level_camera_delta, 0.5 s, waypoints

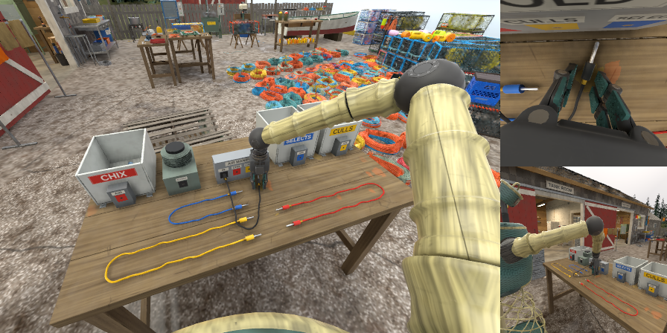R 39 646 655, 1 100 -1, 100 -1 1, 34. Base. Head -11 40. Camera 1489, 0 64 77, 100 0 0

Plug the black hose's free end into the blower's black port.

R500501500500500500466 B500500500
